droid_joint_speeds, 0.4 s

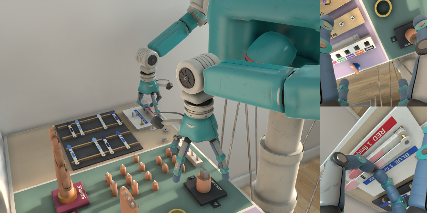R joints -61 45 19 119 51 -66 11, 23 -546 43, -1 -3 -100, 94 -34 0, 5, tips 0 -9 111, 88 0 115, 0 9 112, -86 0 116. L joints 85 14 -81 93 -97 82 6, 349 -46 211, 0 0 -100, 0 -100 0, 126, tips 0 73 123, 73 0 123, 0 -73 123, -73 0 123. Torso joints 574. Base. Camera 817 310 666, -62 -62 -47, -69 72 -4

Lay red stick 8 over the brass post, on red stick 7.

[0.02, -0.02, -0.03, -0.04, -0.02, 0.02, -0.01, 1.00, 0.000, 0.000, 0.000, 0.000, 0.000, 0.000, 0.000, 0.000, 0.000, 0.000, 0.000, 0.000, 0.00, 0.00, 0.00, 0.00, 0.00, 0.00, 0.00, 0.00, 0.000, 0.000, 0.000, 0.000, 0.000, 0.000, 0.000, 0.000, 0.000, 0.000, 0.000, 0.000, 0.000, 0.000, 0.000, 0.000]
